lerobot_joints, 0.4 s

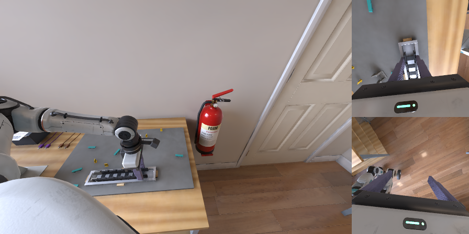R joints -10 109 28 117 -65 97 -145, 341 -378 294, 0 0 -100, 0 -100 0, 128. L joints 72 80 -94 130 73 -76 -2, 311 326 40, 0 0 -100, -81 -58 0, 39. Torso joints 337. Base. Head 31 37. Camera 144 45 560, 68 42 -60, 52 -85 0
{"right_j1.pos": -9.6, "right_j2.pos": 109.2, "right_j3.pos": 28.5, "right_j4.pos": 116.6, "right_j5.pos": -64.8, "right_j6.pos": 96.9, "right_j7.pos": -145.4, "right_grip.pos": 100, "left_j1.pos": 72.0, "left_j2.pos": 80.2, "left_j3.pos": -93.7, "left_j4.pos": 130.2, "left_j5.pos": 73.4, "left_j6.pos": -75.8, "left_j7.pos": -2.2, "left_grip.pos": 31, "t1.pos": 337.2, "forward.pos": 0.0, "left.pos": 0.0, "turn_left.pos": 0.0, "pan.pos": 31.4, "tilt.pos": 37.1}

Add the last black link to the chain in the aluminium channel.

{"right_j1.pos": -9.6, "right_j2.pos": 109.2, "right_j3.pos": 28.5, "right_j4.pos": 116.6, "right_j5.pos": -64.8, "right_j6.pos": 96.9, "right_j7.pos": -145.4, "right_grip.pos": 100, "left_j1.pos": 71.6, "left_j2.pos": 80.1, "left_j3.pos": -94.0, "left_j4.pos": 130.0, "left_j5.pos": 72.9, "left_j6.pos": -75.3, "left_j7.pos": -2.1, "left_grip.pos": 42, "t1.pos": 337.2, "forward.pos": -0.1, "left.pos": 0.0, "turn_left.pos": 0.0, "pan.pos": 31.4, "tilt.pos": 37.1}
